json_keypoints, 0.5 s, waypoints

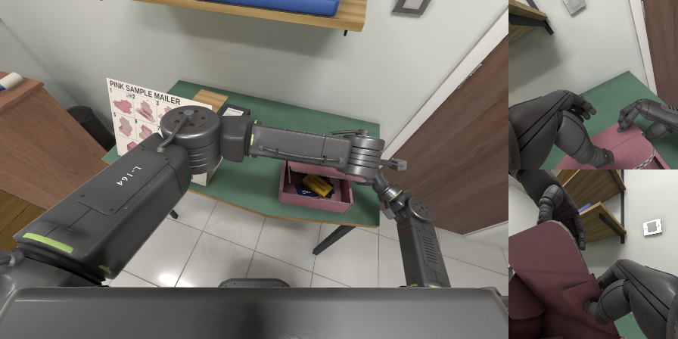R 466 -294 918, 45 78 -44, 72 -2 69, 1, tips 13 29 103, 18 42 106, 3 42 104, -11 42 101, -24 40 92. L 443 -254 1005, 7 -24 -97, -99 13 -11, 59, tips 13 -4 104, 18 -75 106, 3 -75 105, -10 -75 102, -23 -74 92. Base. Head 0 56. Camera 121 -2 1439, 56 0 -83, 0 -100 0
{"right": {"points": [412.2, -387.8, 970.2, 458.4, -294.1, 910.2, 473.6, -294.6, 924.8], "thumb": [12.9, 28.5, 102.8], "index": [17.7, 42.2, 105.5], "middle": [3.3, 42.3, 104.2], "ring": [-10.6, 42.1, 101.5], "little": [-23.7, 40.4, 91.9]}, "left": {"points": [433.7, -225.7, 1121.0, 403.9, -249.1, 1000.5, 481.3, -259.3, 1009.0], "thumb": [12.5, -3.5, 104.5], "index": [17.7, -74.7, 105.7], "middle": [3.1, -74.8, 105.5], "ring": [-10.5, -75.4, 102.2], "little": [-22.7, -74.1, 91.6]}, "base": [0.0, 0.0, 0.000], "head": [0.001, 0.980]}

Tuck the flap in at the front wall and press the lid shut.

{"right": {"points": [415.1, -386.4, 967.4, 460.1, -292.2, 907.3, 475.1, -292.7, 921.3], "thumb": [15.4, 57.3, 87.9], "index": [15.7, 24.5, 97.3], "middle": [4.0, 41.0, 104.0], "ring": [-10.2, 39.7, 100.4], "little": [-24.3, 39.1, 91.1]}, "left": {"points": [406.6, -219.7, 1071.4, 376.2, -243.0, 951.0, 453.8, -254.0, 959.4], "thumb": [12.7, -2.9, 104.9], "middle": [3.8, -75.5, 105.3], "ring": [-10.6, -75.6, 102.1], "little": [-22.7, -74.2, 91.5]}, "base": [0.4, 0.1, 0.000]}
